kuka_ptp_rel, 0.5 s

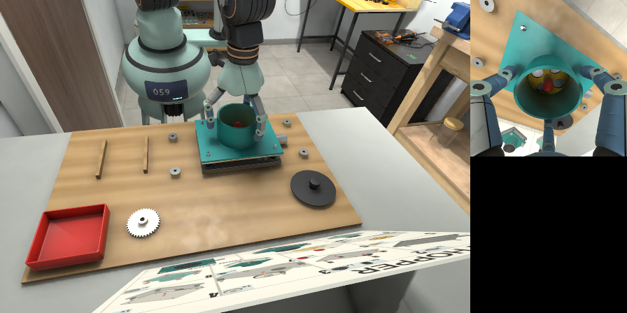R joints -23 23 103 -4 46 -68, 437 192 98, 0 0 -100, -6 100 0, 111, tips 0 -64 146, 55 32 146, -55 32 146. Torso joints 273. Base. Camera 916 94 470, -69 14 -71, 15 99 5

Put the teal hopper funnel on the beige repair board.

GRIP(96.3)
SET_thumb({thumb_x 0.0, thumb_y 2.4, thumb_z 0.1})
SET_index({index_x -7.8, index_y -4.7, index_z -0.1})
SET_middle({middle_x 8.5, middle_y -5.0, middle_z 0.2})
